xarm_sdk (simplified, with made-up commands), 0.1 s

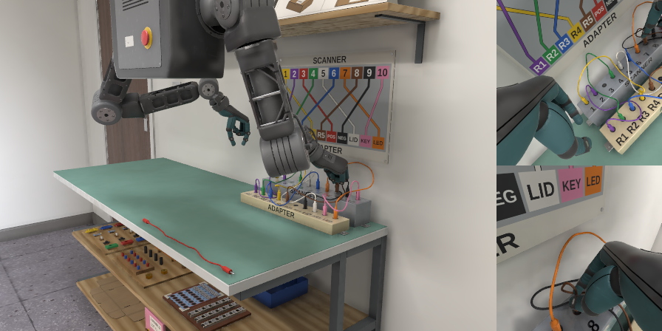R 537 -104 121, 50 27 -82, 48 -88 0, 0, tips 15 38 124, 16 56 126, 6 44 74, -10 40 66. L 378 225 225, 0 0 -100, -97 25 0, 12, tips 15 -28 124, 15 -66 125, 6 -43 74, -10 -40 66. Base. Camera -510 -971 444, 60 77 -20, 79 -61 0
right.set_servo_cartesian([537.2, -103.6, 121.1, 180.0, -34.8, 28.7])
right.set_gripper_position(0)
right.move_thumb(15.4, 37.8, 124.4)
right.move_index(15.9, 56.4, 125.9)
right.move_middle(6.4, 43.7, 74.4)
right.move_ring(-10.0, 39.7, 66.1)
left.set_servo_cartesian([377.5, 224.8, 225.3, 179.9, -0.3, -104.5])
left.set_gripper_position(102)
left.move_thumb(15.2, -28.1, 124.1)
left.move_index(15.1, -65.9, 125.2)
left.move_middle(6.3, -43.4, 74.2)
left.move_ring(-9.8, -40.4, 66.2)
base.move(0.0, 0.0, 0.0)

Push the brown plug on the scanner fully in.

right.set_servo_cartesian([537.1, -103.6, 120.5, 180.0, -34.8, 28.7])
right.set_gripper_position(2)
right.move_thumb(15.4, 42.7, 123.4)
right.move_index(17.0, 51.3, 124.8)
right.move_middle(6.3, 44.0, 74.4)
right.move_ring(-10.0, 39.7, 66.2)
left.set_gripper_position(104)
left.move_thumb(15.2, -28.2, 124.1)
left.move_index(15.0, -65.8, 125.2)
left.move_middle(6.3, -43.5, 74.4)
left.move_ring(-9.8, -40.7, 65.7)
base.move(-0.1, -0.1, 0.0)
